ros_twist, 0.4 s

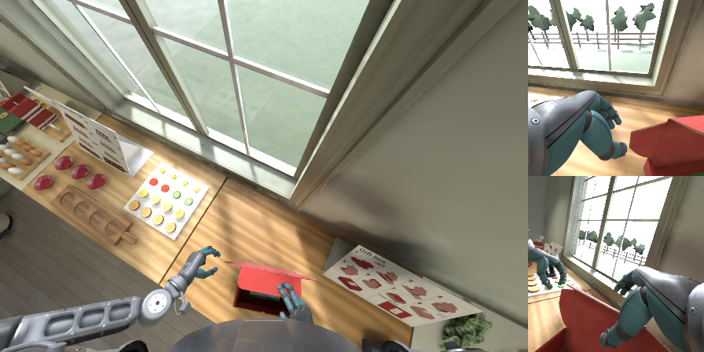R 44 -59 292, 36 41 -84, 91 4 41, 80, tips 15 1 124, 24 95 126, 6 97 125, -11 40 66. L 154 186 219, -2 -52 -85, -100 0 3, 34, tips 15 -23 124, 24 -71 126, 6 -71 126, -10 -40 66. Base. Head 0 69. Camera 216 0 964, 36 0 -93, 0 -100 0

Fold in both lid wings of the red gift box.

right_twist: {linear: {x: 0.043, y: -0.238, z: -0.070}, angular: {x: 0.31, y: 0.60, z: -0.52}}
right_gripper: {position: 0.045}
right_thumb: {thumb_x: 0.000, thumb_y: 0.038, thumb_z: 0.002}
right_index: {index_x: 0.000, index_y: -0.041, index_z: 0.001}
right_middle: {middle_x: 0.000, middle_y: -0.040, middle_z: 0.000}
right_ring: {ring_x: 0.000, ring_y: 0.000, ring_z: 0.000}
left_twist: {linear: {x: -0.001, y: -0.001, z: 0.001}, angular: {x: 0.00, y: 0.00, z: 0.00}}
left_gripper: {position: 0.034}
left_thumb: {thumb_x: 0.000, thumb_y: 0.000, thumb_z: 0.000}
left_index: {index_x: 0.000, index_y: 0.000, index_z: 0.000}
left_middle: {middle_x: 0.000, middle_y: 0.000, middle_z: 0.000}
left_ring: {ring_x: 0.000, ring_y: 0.000, ring_z: 0.000}
cmd_vel: {linear: {x: 0.000, y: 0.000}, angular: {z: 0.000}}
head: {pan: 0.00, tilt: 0.00}
